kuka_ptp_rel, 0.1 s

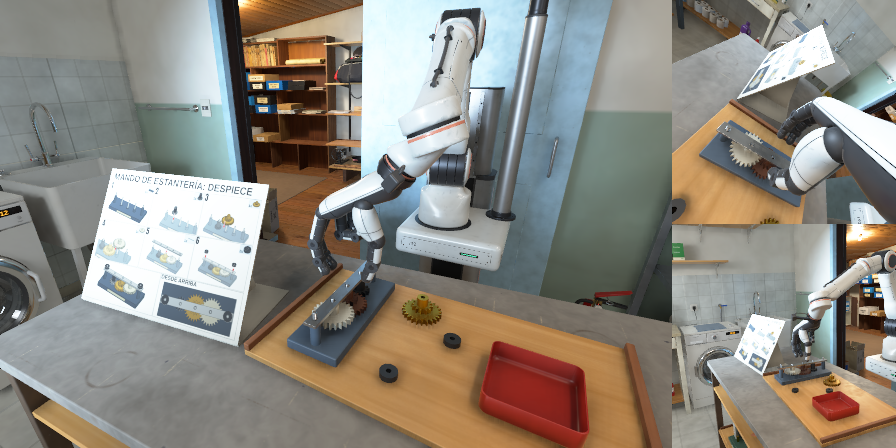R joints -8 18 99 -63 87 88, 605 -54 982, 0 1 -100, -2 -100 -1, 60, tips 21 26 176, 34 107 178, 9 107 178, -14 57 94, -30 55 85. Torso joints 484. Base. Camera 1104 210 1306, -80 -46 -38, -49 87 -2

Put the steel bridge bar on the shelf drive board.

PTP_REL {A1 0.02, A2 0.18, A3 0.19, A4 0.08, A5 -0.37, A6 0.36}
GRIP(57.4)
SET_thumb({thumb_x 0.0, thumb_y 2.5, thumb_z 0.0})
SET_index({index_x -0.5, index_y -3.0, index_z 0.0})
SET_middle({middle_x 0.0, middle_y -2.6, middle_z 0.0})
